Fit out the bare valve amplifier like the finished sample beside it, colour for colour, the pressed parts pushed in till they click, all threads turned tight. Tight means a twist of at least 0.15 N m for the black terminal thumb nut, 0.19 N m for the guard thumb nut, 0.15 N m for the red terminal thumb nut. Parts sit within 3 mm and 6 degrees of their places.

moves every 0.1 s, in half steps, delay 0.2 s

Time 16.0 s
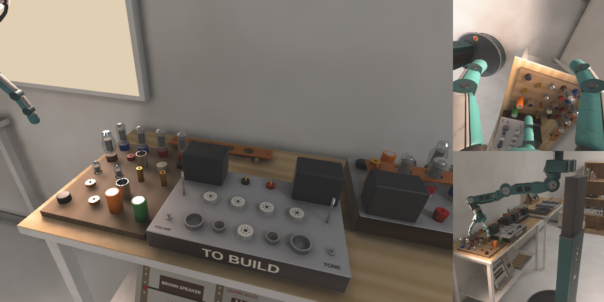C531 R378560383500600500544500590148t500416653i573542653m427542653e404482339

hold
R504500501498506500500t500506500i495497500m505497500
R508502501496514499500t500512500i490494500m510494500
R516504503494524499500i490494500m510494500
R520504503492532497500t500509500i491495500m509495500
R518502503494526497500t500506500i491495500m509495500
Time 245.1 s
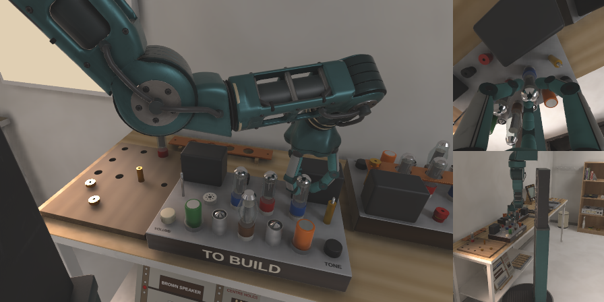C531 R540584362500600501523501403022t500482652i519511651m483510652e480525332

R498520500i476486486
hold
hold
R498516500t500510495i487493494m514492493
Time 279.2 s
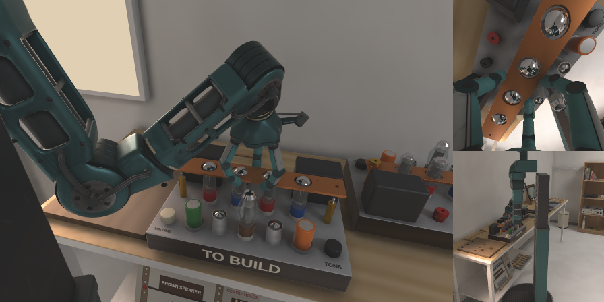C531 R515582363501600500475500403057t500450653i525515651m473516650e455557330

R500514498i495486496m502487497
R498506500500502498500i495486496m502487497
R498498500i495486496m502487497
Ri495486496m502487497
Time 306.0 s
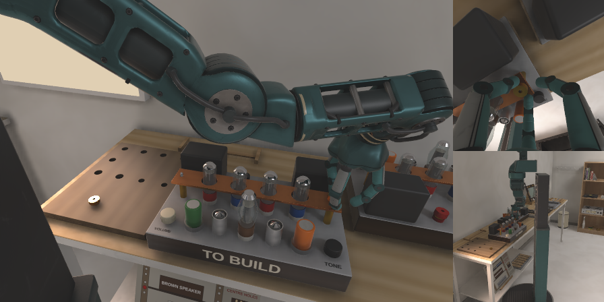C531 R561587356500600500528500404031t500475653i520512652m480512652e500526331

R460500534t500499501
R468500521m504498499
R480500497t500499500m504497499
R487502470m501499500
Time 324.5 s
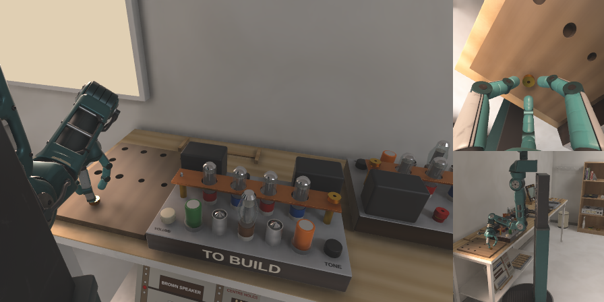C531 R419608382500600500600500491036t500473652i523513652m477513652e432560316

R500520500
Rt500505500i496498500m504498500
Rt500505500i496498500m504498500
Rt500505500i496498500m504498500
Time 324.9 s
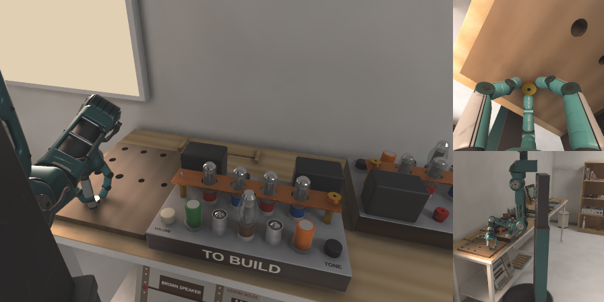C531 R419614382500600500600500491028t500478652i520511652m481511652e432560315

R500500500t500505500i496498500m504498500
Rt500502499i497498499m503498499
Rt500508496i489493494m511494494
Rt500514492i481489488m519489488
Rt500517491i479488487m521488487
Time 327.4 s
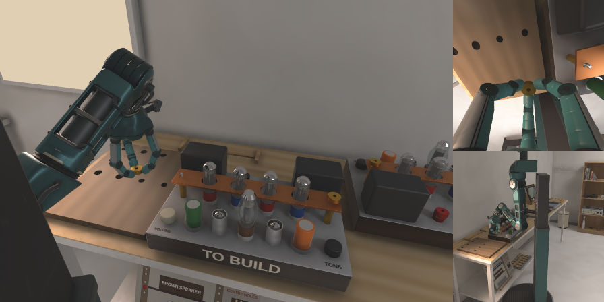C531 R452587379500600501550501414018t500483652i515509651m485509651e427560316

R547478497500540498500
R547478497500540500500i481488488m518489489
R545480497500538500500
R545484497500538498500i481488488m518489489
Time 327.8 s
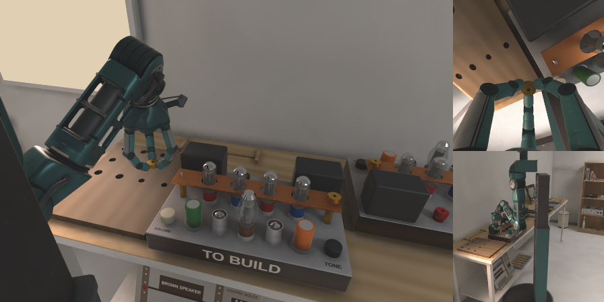C531 R462582379500600500523500403018t500483652i515509651m485509651e429560319

R545488497500538498500i482488488m518488489
R539502496498534500500i482488489m518488489
R533514497498528500500i482488489m518488489
R518520499500516500500i482488489m518488489
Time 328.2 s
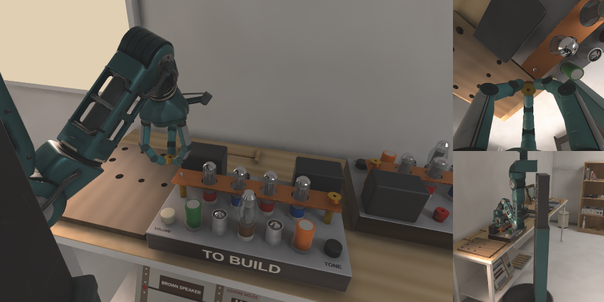C531 R472579378500600501494501400018t500483652i515509651m485509651e432560323

R506516499i482488489m518488489
R500510500500500498500i482488489m518488489
Ri482488489m518488489
Rt500517491i482488489m518488489
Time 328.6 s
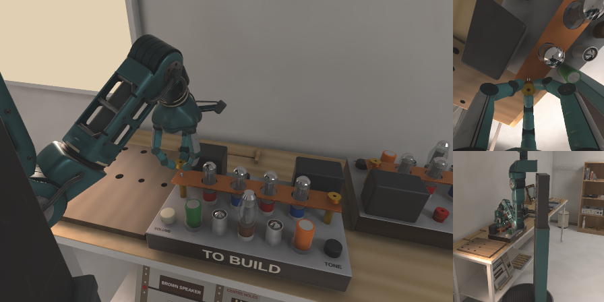C531 R476582377499600500481500402018t500483652i515509651m485509651e432560323

Ri482488489m517488489
Ri482488489m517488489
Ri482488489m517488489
Ri482488489m517488489
Ri482488489m517488489
Ri482488489m517488489
R500508500i482488489m517488489
R500516498i482488489m517488489
R498516498i482488489m517488490
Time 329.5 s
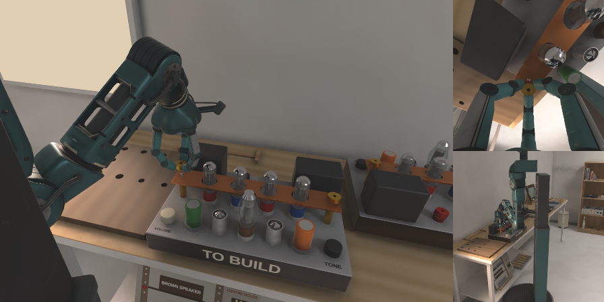C531 R476583377500600500481500402018t500483652i515509651m485509651e431560322

R498512500i482488489m517488490
R500510500i482487489m517488490
R500510500i482487489m517488489
Ri482487489m517488489
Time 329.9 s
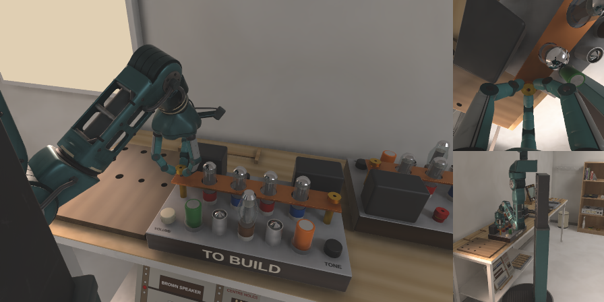C531 R476586377500600500481500402018t500483652i515509651m485509651e430560321

Ri482487489m517488489
Ri482487489m517488489
Ri482487489m517488489
Ri482487489m517488490
Ri482487489m517488490
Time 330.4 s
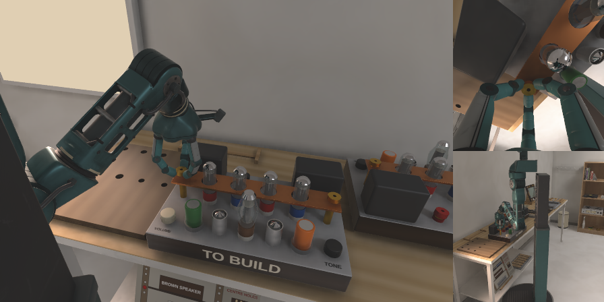C531 R476587377500600500481500402019t500482652i516509652m485509652e429560321

Ri482487489m517488490
Ri482487489m517488490
Rt500513493i487490492m513490492
Rt500504498i495496498m505497498
Rt500499500i501500500m499500500
Rt500499500m499501500
Rt500499500i501501500m498501500
Rt500498500i502501500m498501500
Rm498501500
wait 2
Rt500498500
R504500501i501501500m499501500
R514502500m498501501
R524504504t500499500
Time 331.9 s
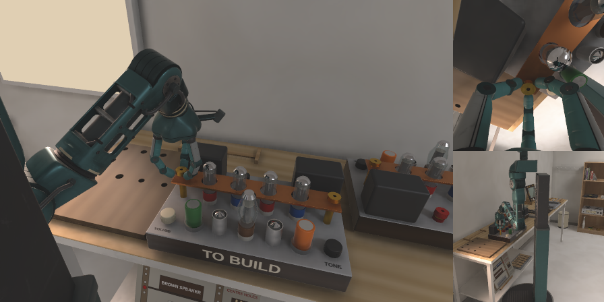C531 R476587377500600500481500402026t500479652i519511652m482511652e429560320

R513502520
R495500534
R484500526
R481502507m505497498
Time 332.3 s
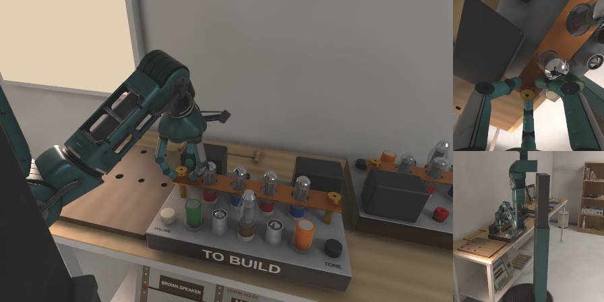C531 R479587378500600500481500402033t500477652i520511652m476514654e432560323

R472504485t500496501m502499499
R466502470t500496502
R471502465t500498501
R486502472t500500501i494497498
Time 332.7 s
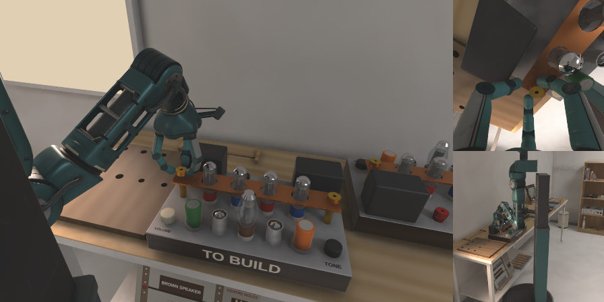C531 R476587380501600500481501402031t500478652i523514653m480511652e430560321

R513500482t500501499i496498499
R536500490i499500500
R548500493t500502499
R545500495t500506498
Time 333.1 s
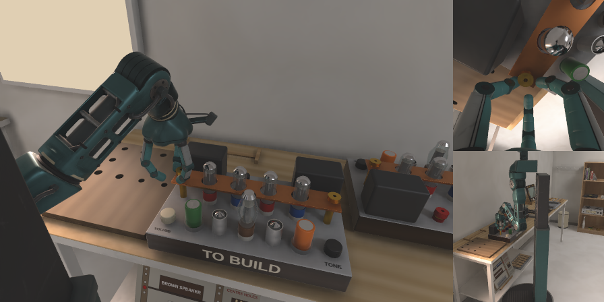C531 R472587374500600500481500402030t500475653i520511652m480511652e426560317

R523500508t500507498
R500500524m499500500
R488500539t500501500
R483498546t500499500
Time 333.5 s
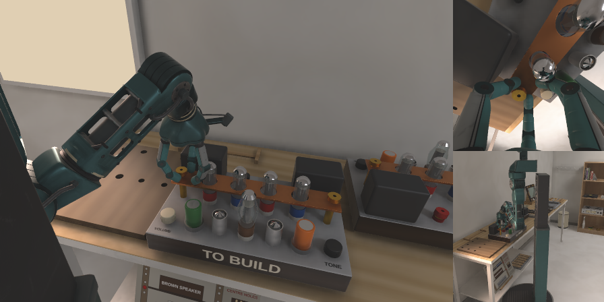C531 R480588375500600500481500402029t500477652i520511652m480511652e430560322

R483500534m504498499
R483502507m504498499
R474502484t500495502
R467502468t500494503
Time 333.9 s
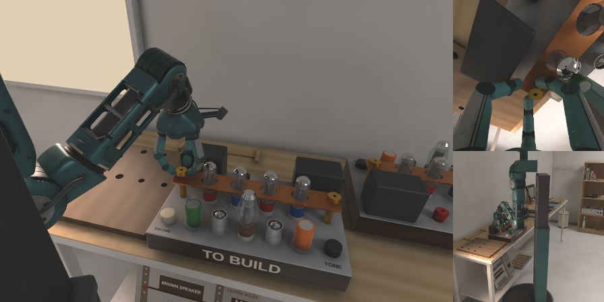C531 R477587381501600500481500402028t500481650i520511652m478512652e432560323

R471502465t500498501
R484500471i495497498
R513500482
R538500490t500501500i499499500
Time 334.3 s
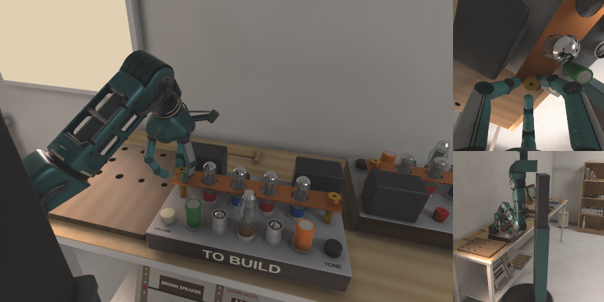C531 R472587377501600500481500402033t500475653i523513653m480512652e427560318

R550502494
R545502495t500506498
R523500508t500507498
R500500524t500503499
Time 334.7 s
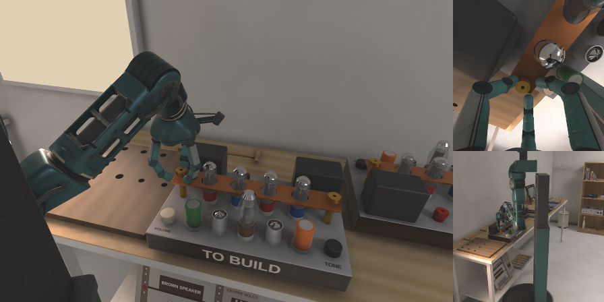C531 R477587374500600500481501402033t500472654i520512652m480512652e428560320

R486500538t500501500
R483500546t500499500m501499500
R483500534m504498499
R483500507m504498499
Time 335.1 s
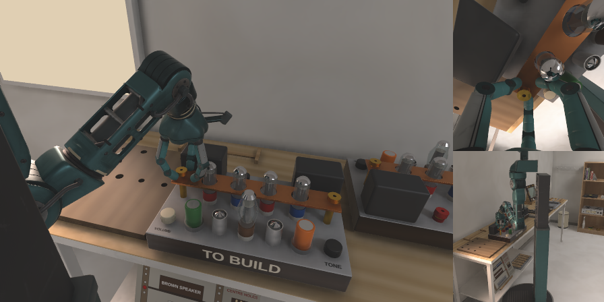C531 R479587377500600500481500402032t500478652i520512652m476514653e432560322

R474502484t500495502
R467502468t500494502m501500500
R469502465t500498501
R484502471i495497498
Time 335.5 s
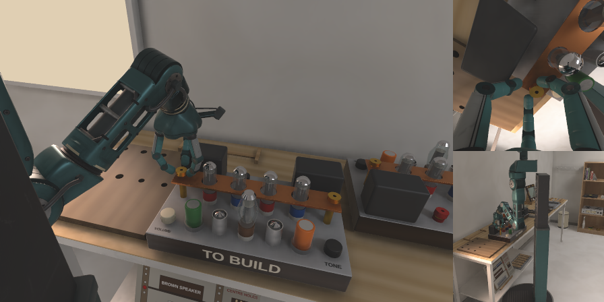C531 R476587380501600500481501402031t500478652i523513653m480512652e430560321

R513502482t500501500
R538500490i499500500
R550500494
R546502493t500506498
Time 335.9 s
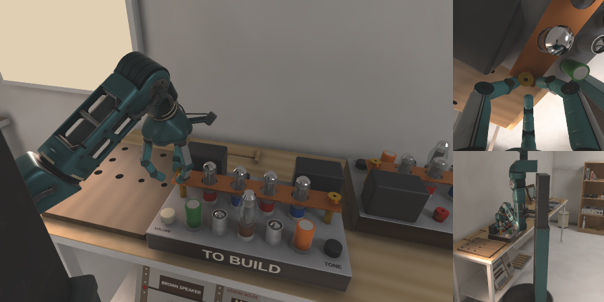C531 R472587374500600500481500402031t500475653i520512652m480512652e426560317

R523500508t500507498
R500500526
R486500540t500501500
R483500546t500499500
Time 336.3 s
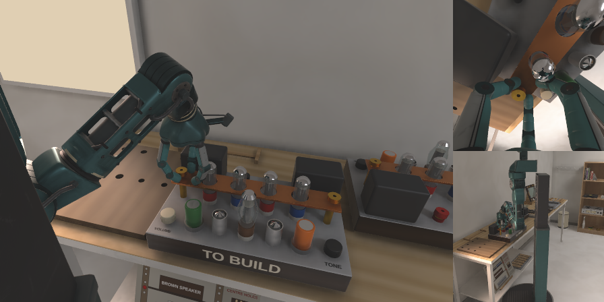C531 R481588375500600500481500402029t500477652i520512653m480512652e430560322

R483500532
R483500507
R474502484t500495502
R467502468t500494502
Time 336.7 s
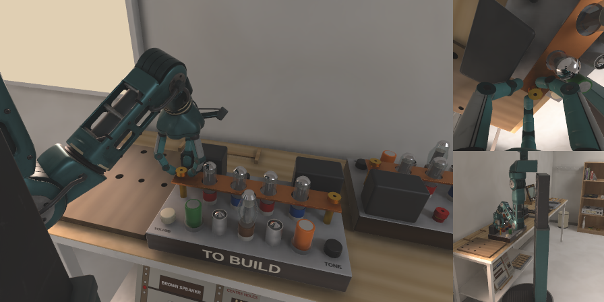C531 R477587381501600500481500402028t500481651i520512653m479512653e432560323

R469502465t500498501
R484502471i495497498
R513502480
R538502488
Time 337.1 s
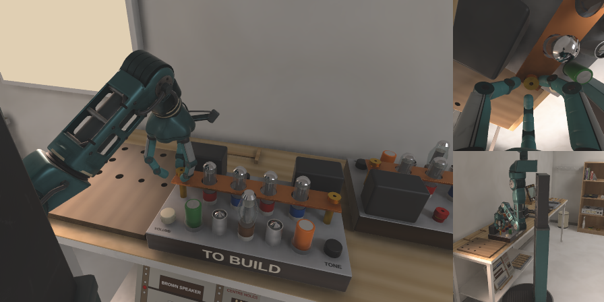C531 R472587377501600500481500402033t500475653i523513653m480512653e427560318

R550500494t500502499i501500500
R545502495
R523500508t500507498
R500498524t500504498
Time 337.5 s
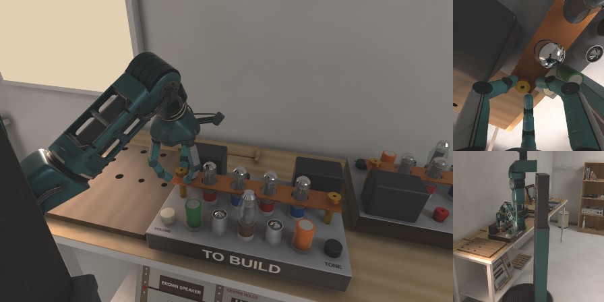C531 R477587374500600501481501402033t500471654i520512652m480512653e428560320

R486500540t500501500
R482500548t500499500m501499499
R483500532t500498501
R483502507m504498498
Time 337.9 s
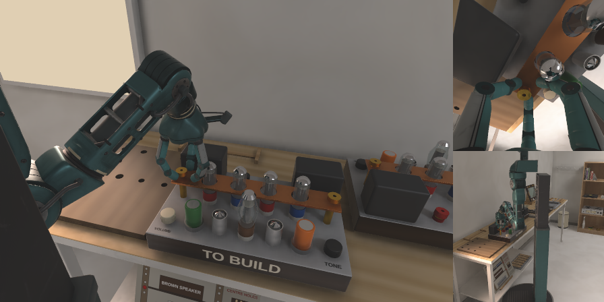C531 R479587378500600500481500402032t500478652i521512652m476514654e432560322

R474502484t500495502m501499500
R467502468t500495502i499499500
R471502465i496498499
R486500473t500499500i494497498
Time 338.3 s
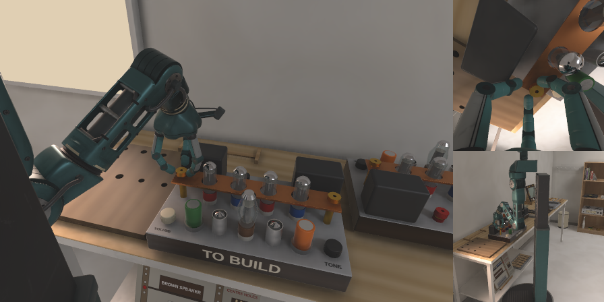C531 R475587380501600500481500402032t500478652i524514653m480512652e430560321

R515500482t500501500
R536502491i499500500
R531502507
R514502516t500505498
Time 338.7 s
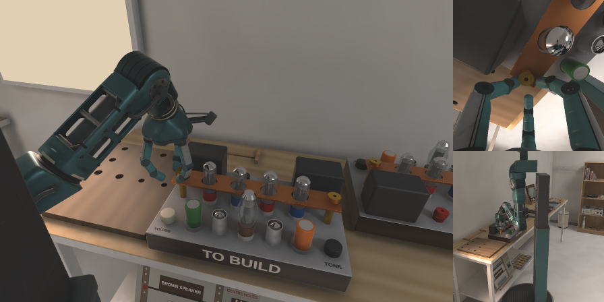C531 R472587375500600500481500402031t500475653i520512652m480512652e426560317

R502500512t500504498
hold
Rt500499500
R498500502t500499501
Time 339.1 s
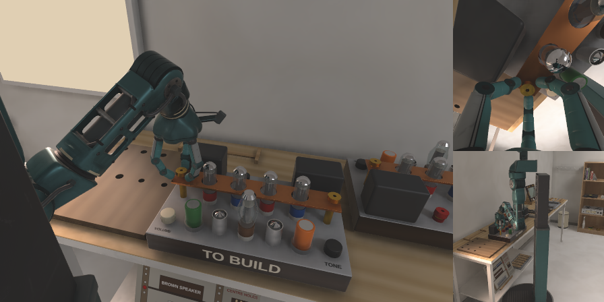C531 R477588377500600500481500402030t500477652i520512652m480512652e429560320

hold
hold
hold
hold
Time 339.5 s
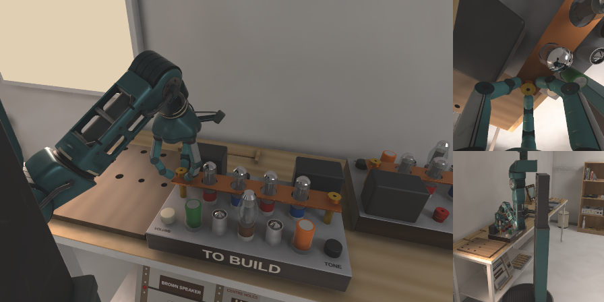C531 R476587377500600500481500402030t500476653i520512652m480512652e429560320

R514500502
R525500506
R513498522
R497500534
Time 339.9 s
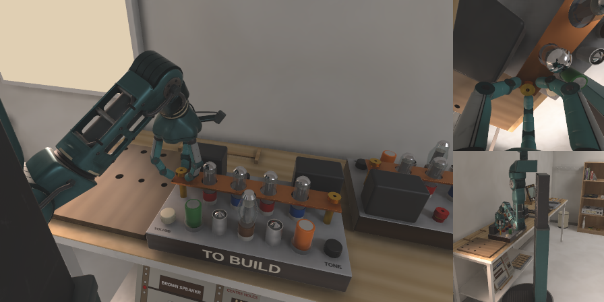C531 R477587377500600500481500402030t500476653i520512652m480512652e430560321

R486500526m505497498
R479500507m505497498
R472502485t500495501m503498499
R468502471t500495501m501500500
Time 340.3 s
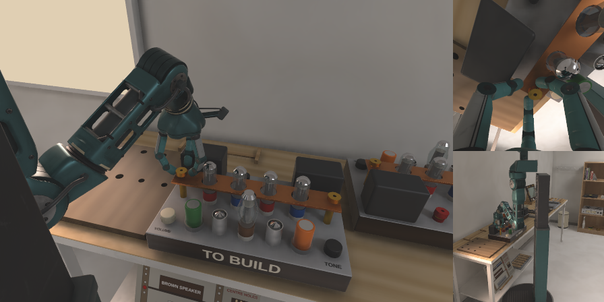C531 R478587381500600500481500402028t500481651i520512652m478513653e432560323

R471502465t500498501m499500501
R486500472t500501500i494497498
R513500480i495497498
R536502490i499499500
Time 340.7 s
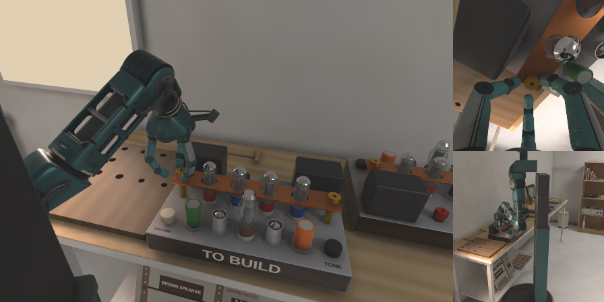C531 R472587377501600500481500402033t500475653i524514654m480511652e427560318

R548502493
R545502495
R523500508t500506498
R500498524
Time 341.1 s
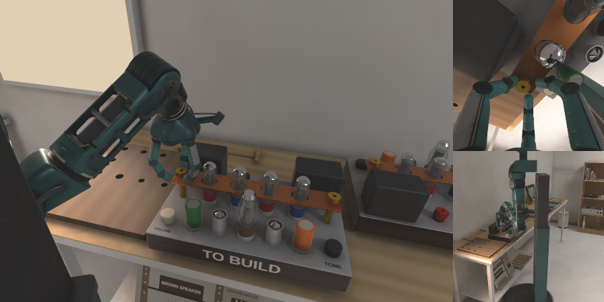C531 R477587375500600500481500402033t500472654i520511652m480512653e428560320

R486498538t500500499
R482500548t500499500m502499499
R483502534
R483502507m505497498
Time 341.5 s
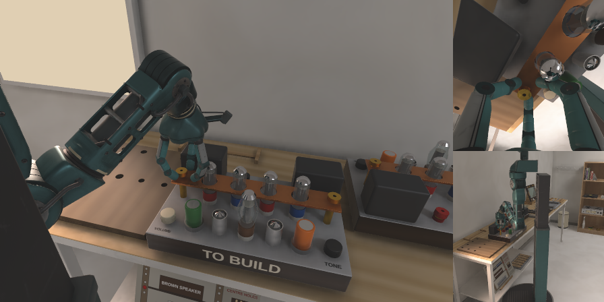C531 R479587378500600500481500402032t500477652i520512653m476514654e432560323

R474502484t500494503m501499500
R467502468t500494503
R469502465t500498501
R484502471i495497498
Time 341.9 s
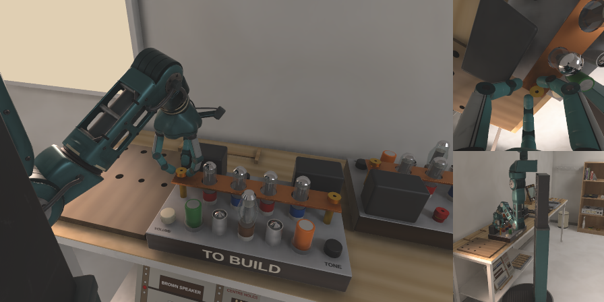C531 R476587381501600501481501402031t500478652i523513654m480511652e430560321

R513500482t500501499
R538500490
R550500494i501500500
R543502495t500506498
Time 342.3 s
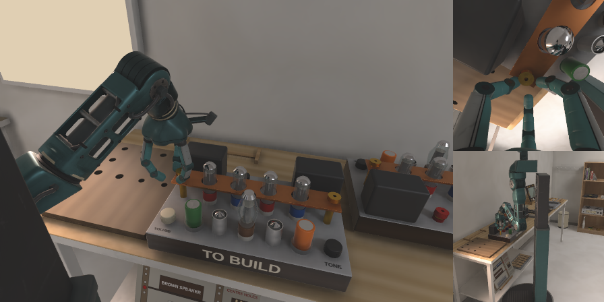C531 R472587375500600500481500402031t500475653i520512652m480512653e426560318

R523500508
R500498526
R486500540t500500501
R483500546t500499501m502499499
